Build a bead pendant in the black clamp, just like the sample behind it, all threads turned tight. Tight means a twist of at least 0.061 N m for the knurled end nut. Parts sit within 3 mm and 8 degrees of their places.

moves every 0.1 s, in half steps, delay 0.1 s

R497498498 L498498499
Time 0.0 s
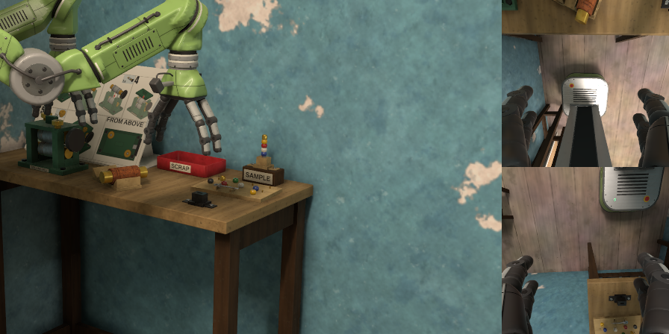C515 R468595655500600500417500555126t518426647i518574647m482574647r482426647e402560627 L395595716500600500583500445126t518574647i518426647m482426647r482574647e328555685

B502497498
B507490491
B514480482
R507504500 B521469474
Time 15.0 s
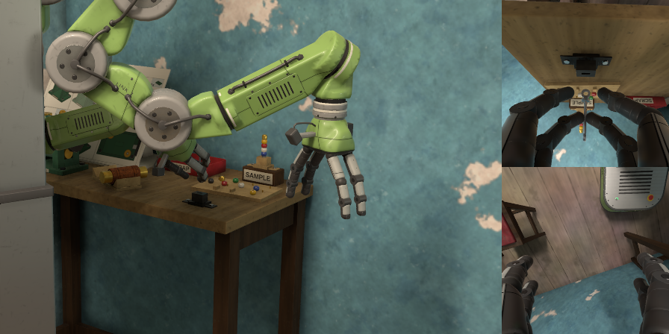C515 R536608604500600500440500580126t518426647i518574647m482574647r482426647e464573598 L471626719539567563415500553028t518522646i518478646m482492646r482508646e370597675

L500518502496500501500
L500518502
L498516500498500500500
L498516500
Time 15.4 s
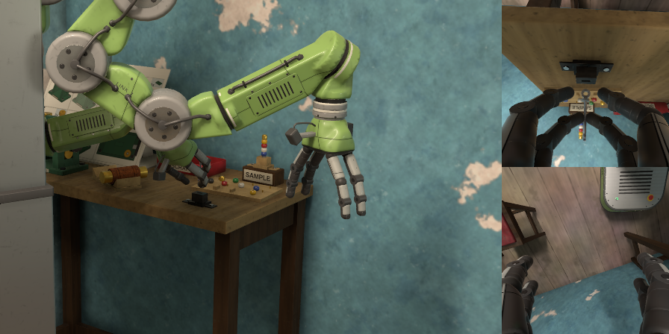C515 R536608604500600500440500580126t518426647i518574647m482574647r482426647e464573598 L471630720539569561415501553028t518522646i518478646m482492646r482508646e371597674

L498514500
L498512500
L498512500
L498514500
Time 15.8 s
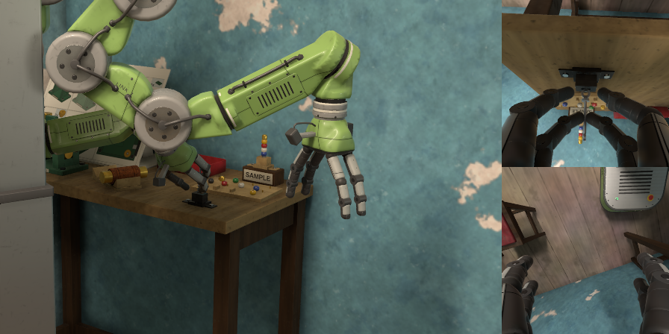C515 R536608604500600500440500580126t518426647i518574647m482574647r482426647e464573598 L471633720539569561415501553028t518522646i518478646m482492646r482508646e370597674

L498514500
L498512500
L498510500
L500506500
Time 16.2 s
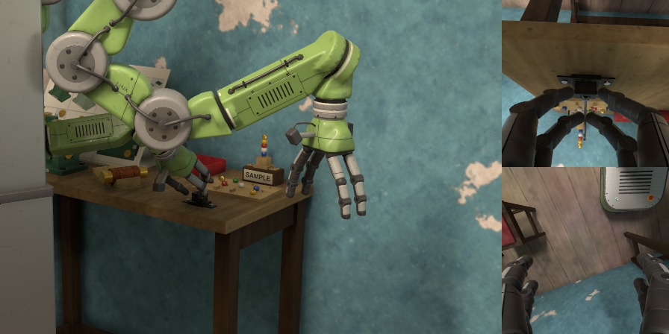C515 R536608604500600500440500580126t518426647i518574647m482574647r482426647e464573598 L471636720539569561415501553028t518522646i518478646m482492646r482508646e370597674

hold
L498500500
hold
hold
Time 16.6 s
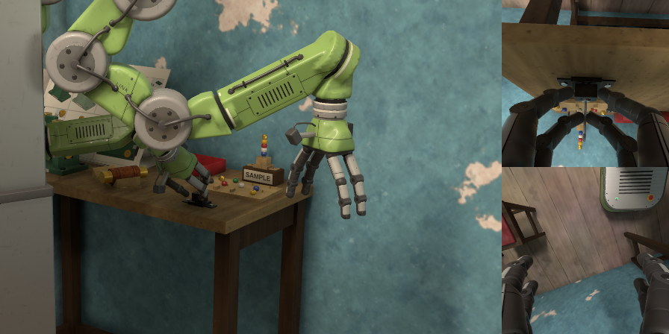C515 R536608604500600500440500580126t518426647i518574647m482574647r482426647e464573598 L471637720539569561415501553028t518522646i518478646m482492646r482508646e370597674

Lt500499500i500501500m500503498r500497498
Li500501500m500501500r500499500
Lt500501500i500499500m500499500r500501500
Lt500502500i500498500m500499500r500501500
Lt500503500i500497500m500498500r500502500
Lt500501500i500499500
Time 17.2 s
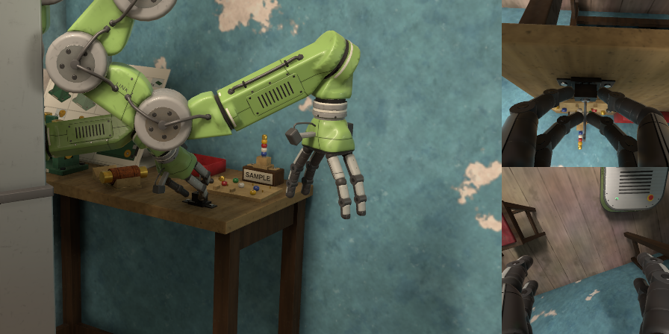C515 R536608604500600500440500580126t518426647i518574647m482574647r482426647e464573598 L471637720539569561415501553028t518522646i518478646m482491646r482509646e370597674

Lt500499500i500501500m500498500r500502500
Lt500497500i500503500m500493500r500507500
L498498500i500502500m500490500r500510500
L498492500
L500486500
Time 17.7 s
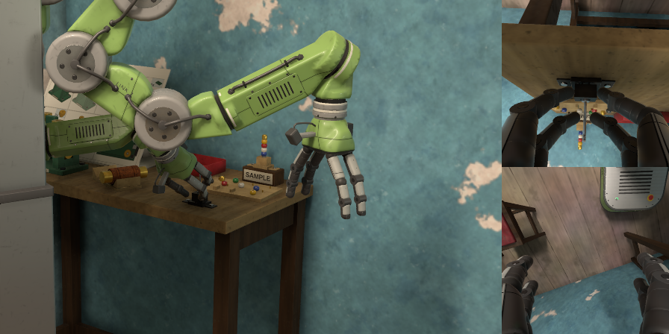C515 R536608604500600500440500580126t518426647i518574647m482574647r482426647e464573598 L471637720539569561415501553027t518522646i518478646m482484646r482516646e370597674

L500476500
L498466500
L498460500
L500462500
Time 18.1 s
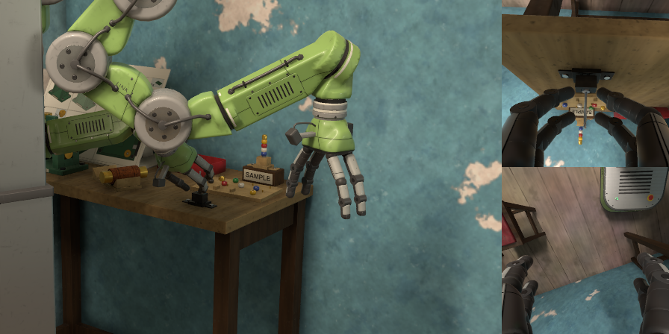C515 R536608604500600500440500580126t518426647i518574647m482574647r482426647e464573598 L471632720539569561415501553027t518521646i518479646m482479646r482521646e370597674

L500470500
L498480500
hold
hold
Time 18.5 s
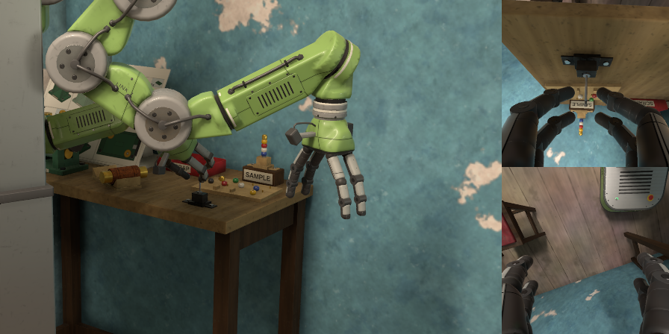C515 R536608604500600500440500580126t518426647i518574647m482574647r482426647e464573598 L471626720539569561415501553027t518521646i518479646m482479646r482521646e371597674

L500498500
hold
Lm500499500r500501500
Lt500508503i500493503m500492503r500508503
Lt500525505i500476505m500475505r500525505
Lt500541502i500459502m500459502r500541502
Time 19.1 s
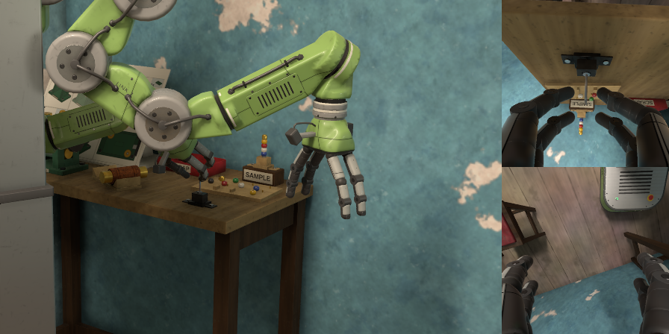C515 R536608604500600500440500580126t518426647i518574647m482574647r482426647e464573598 L471626720539569561415501553027t518521646i518478647m482479647r482521646e371597674

Lt500540498i500457497m500457497r500543497
Li500470495r500530495
Lt500514496m500485496
Lt500507498m500495498
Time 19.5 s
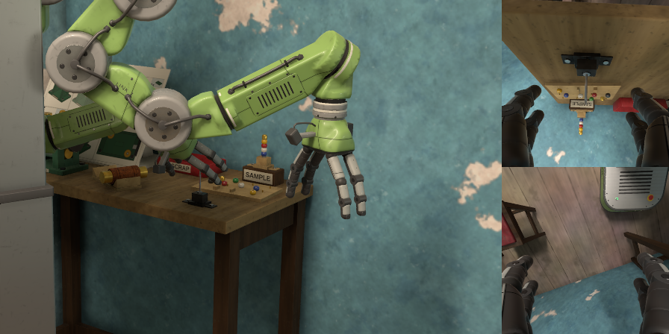C515 R536608604500600500440500580126t518426647i518574647m482574647r482426647e464573598 L471626720539569561415501553115t518566649i518435649m482435649r482565649e371597674

hold
Lt500499500
Lt500495500i500503500m500503500r500497500
L503496505498496502500t500490500i500508500m500508500r500492500
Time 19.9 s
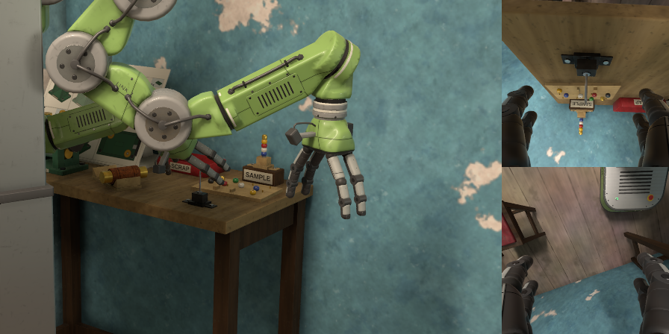C515 R536608604500600500440500580126t518426647i518574647m482574647r482426647e464573598 L471626720539569561415501553126t518575647i518426647m482426647r482574647e371597674

L510492510497492503500t500488500i500512500m500512500r500488500
L520488521495484505500t500490500i500511500m500511500r500489500
L528484531492476507500t500493500i500511500m500511500r500489500
L537482537489472506500t500495500i500511500m500511500r500489500
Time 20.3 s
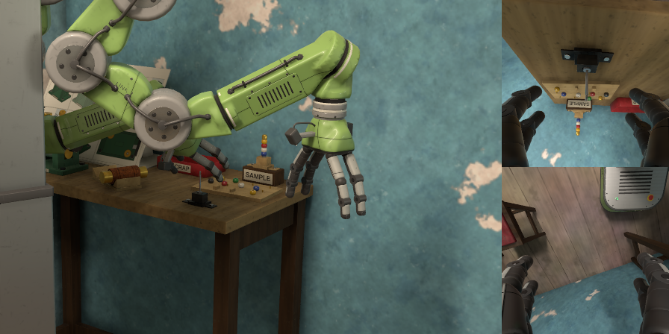C515 R536608604500600500440500580126t518426647i518574647m482574647r482426647e464573598 L473624722534571562412501548107t518561647i518439647m482439647r482562647e378599674

L541482540487468505500t500495500i500511500m500511500r500489500
L540488541487466505500t500494500i500511500m500511500r500489500
L540492541487466503500t500493500i500511495m500511495r500489496
L540496541485466503500t500492500i500511490m500511490r500489491
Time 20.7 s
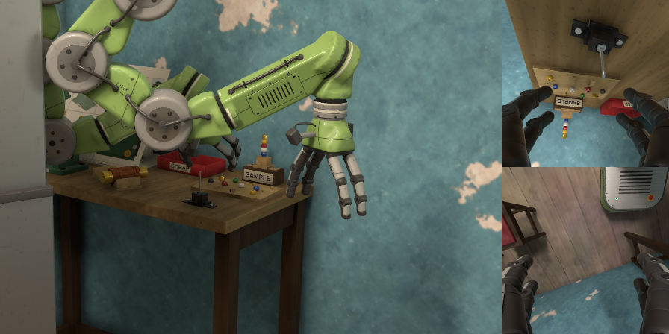C515 R536608604500600500440500580126t518426647i518574647m482574647r482426647e464573598 L481622731517578561404500527087t518554647i518452647m482452647r482549647e400601677

L540502541485466503500t500491499i500512485m500512485r500488485
L540508541485466501500t500491495i500511489m500511489r500489488
L539512539486468499500t500491491i500511493m500511493r500490492
L537516539486468497500t500491489i500510498m500510498r500490498
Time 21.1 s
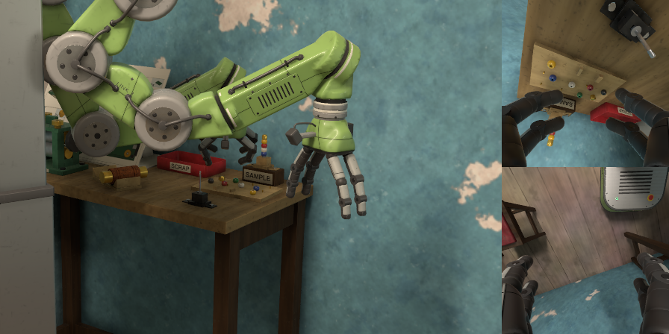C515 R536608604500600500440500580126t518426647i518574647m482574647r482426647e464573598 L490623739500584554400500501059t518543645i518468633m482468633r482532633e421597684

L537520539486468497500t500489488i500506499m500506499r500493499
L535526536486470497500t500490493i500505500m500505500r500495500
L534528534487470495500t500493496i500505500m500505500r500495500
L530530531489474495500t500495499
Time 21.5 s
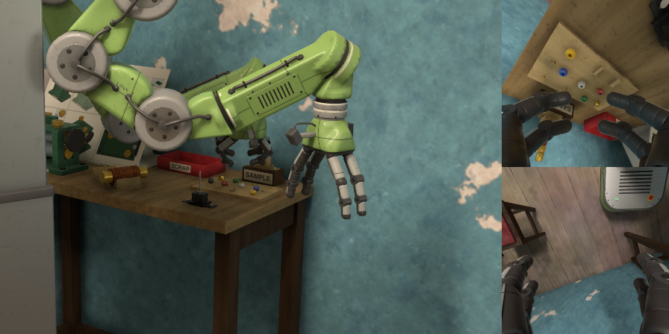C515 R536608604500600500440500580126t518426647i518574647m482574647r482426647e464573598 L498627747489589544403499477036t518529631i518477631m482477631r482523631e435590692

L525528528491478496500t500495500
L519520518493484496500t500493500
L510512510495490495500t500495498i500506497m500505497r500494497
L503504505t500499500i500501500m500500501r500499500
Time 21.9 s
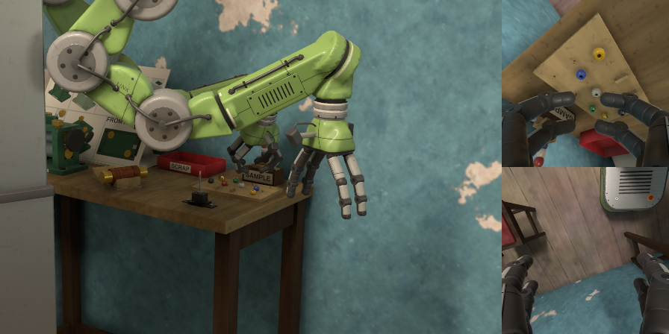C515 R536608604500600500440500580126t518426647i518574647m482574647r482426647e464573598 L504633753484592535408499461025t518522631i518481631m482481631r482519631e444583699

Lt500499499i500502499m500503499r500497499
Lt500499501i500497501m500498501r500502501
Lr500502501
hold
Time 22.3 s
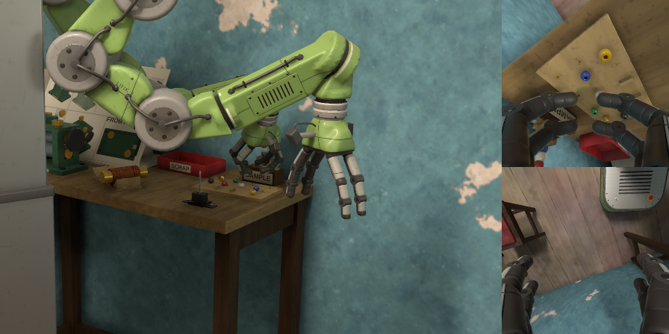C515 R536608604500600500440500580126t518426647i518574647m482574647r482426647e464573598 L505634754485593534409500459021t518519630i518483630m482483630r482517630e444583699

hold
L500504498498508500500
L500510498496516499500
L500518498492524498500
L502524498491528496500
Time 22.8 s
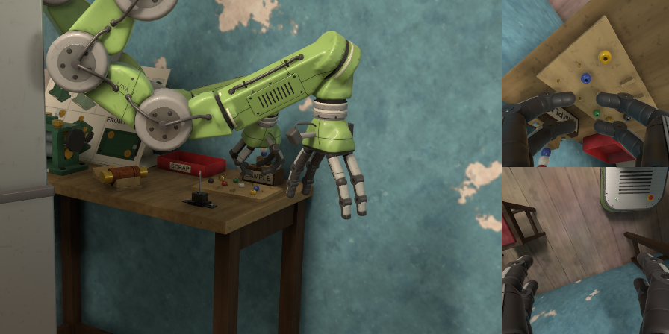C515 R536608604500600500440500580126t518426647i518574647m482574647r482426647e464573598 L505635753486593533407500463022t518519630i518481630m482482630r482518631e444584699

L502528498493526496500
L502528498494520499500
L500522498496510499500
L498516500
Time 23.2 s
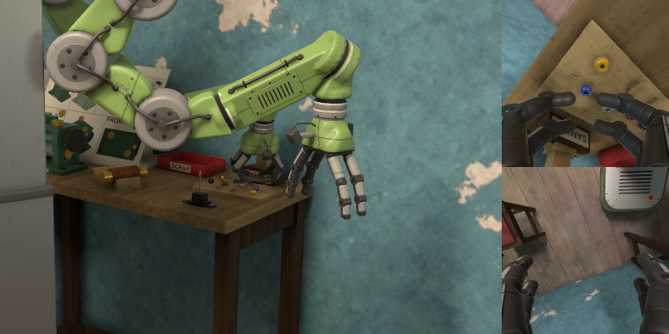C515 R536608604500600500440500580126t518426647i518574647m482574647r482426647e464573598 L506641753494595530402499482022t518519630i518481630m482482630r482518631e441585699

L498510500
L498506500
hold
hold
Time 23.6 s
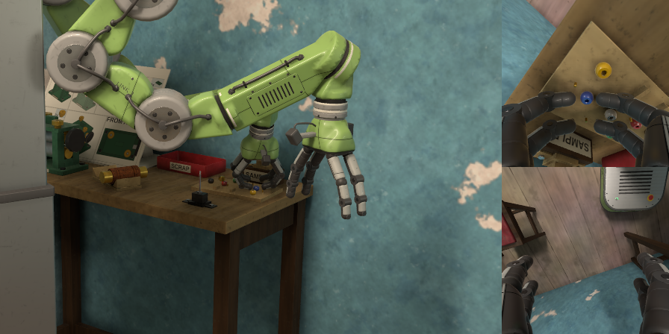C515 R536608604500600500440500580126t518426647i518574647m482574647r482426647e464573598 L506644753495596529401499483022t518519630i518481630m482482630r482518631e441585699

hold
hold
hold
L496496499
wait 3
Lt500494500i500504500m500505500r500495500
hold
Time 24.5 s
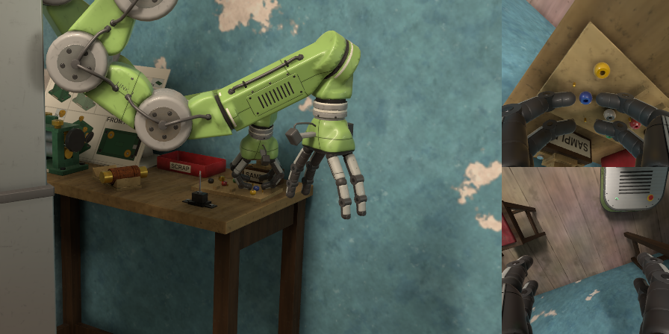C515 R536608604500600500440500580126t518426647i518574647m482574647r482426647e464573598 L506644753495596529401500483022t518519630i518481630m482482630r482518631e441586699

Li500505500m500505500r500495500
Lt500497500i500505500m500505500r500495500
Lt500497500i500505500m500505500r500495500
Lt500497500i500505500m500505500r500495500
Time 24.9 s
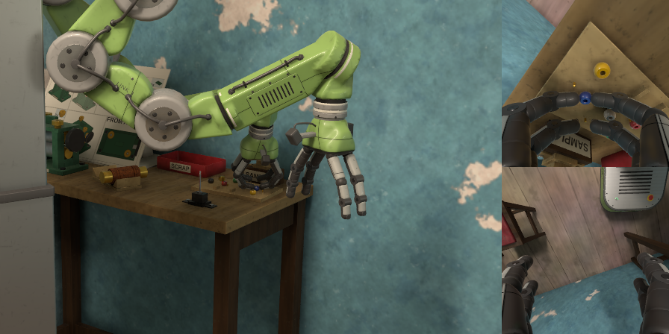C515 R536608604500600500440500580126t518426647i518574647m482574647r482426647e464573598 L506644753495596529401500483012t518513631i518486630m482487630r482513631e441586699

Lt500502500i500499500m500505500r500495500
Lm500505500r500495499
Lt500499499i500502499m500501500r500499499
Lt500496498i500505498m500502498r500498498
